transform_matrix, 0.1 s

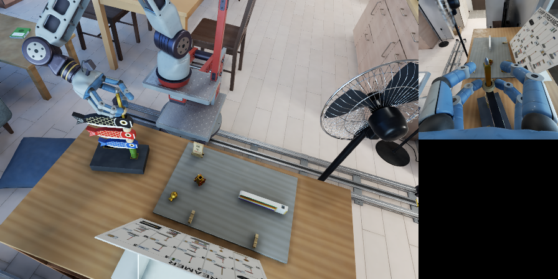R 782 31 308, 0 87 -49, 100 -1 -1, 42, tips 19 -29 147, 18 29 147, -18 19 145, -18 -19 145. Base. Camera 1245 404 854, -62 -12 -78, -30 95 9
matrix: 0.015 1.000 0.004 0.782 0.486 -0.011 0.874 0.031 0.874 -0.011 -0.486 0.308; gripper: 0.042; thumb: 0.019 -0.029 0.147; index: 0.018 0.029 0.147; middle: -0.018 0.019 0.145; ring: -0.018 -0.019 0.145
base: 0.000 0.000 0.000

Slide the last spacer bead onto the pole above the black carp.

matrix: 0.015 1.000 0.005 0.783 0.489 -0.011 0.872 0.032 0.872 -0.011 -0.489 0.292; middle: -0.018 0.014 0.143; ring: -0.018 -0.014 0.144
